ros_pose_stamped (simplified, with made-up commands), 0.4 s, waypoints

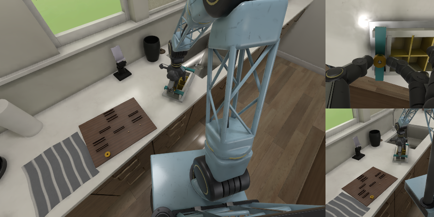R 609 56 1017, 0 -1 -100, 82 -57 1, 25, tips 0 -25 175, 30 101 173, 0 23 178, -30 102 173. Camera 11 196 1676, 55 -6 -83, -11 -99 0
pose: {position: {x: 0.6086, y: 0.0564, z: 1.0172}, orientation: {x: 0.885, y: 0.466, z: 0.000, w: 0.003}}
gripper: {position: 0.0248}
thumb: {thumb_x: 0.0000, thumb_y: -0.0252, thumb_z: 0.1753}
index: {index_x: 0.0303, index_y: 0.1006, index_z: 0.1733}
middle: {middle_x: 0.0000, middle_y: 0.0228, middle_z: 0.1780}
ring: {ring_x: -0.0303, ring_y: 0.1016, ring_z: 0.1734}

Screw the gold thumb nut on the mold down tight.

pose: {position: {x: 0.6076, y: 0.0559, z: 1.0160}, orientation: {x: 0.996, y: 0.093, z: -0.005, w: 0.000}}
gripper: {position: 0.0099}
thumb: {thumb_x: 0.0000, thumb_y: -0.0211, thumb_z: 0.1741}
index: {index_x: 0.0303, index_y: 0.1002, index_z: 0.1735}
middle: {middle_x: 0.0000, middle_y: 0.0159, middle_z: 0.1759}
ring: {ring_x: -0.0303, ring_y: 0.1018, ring_z: 0.1736}
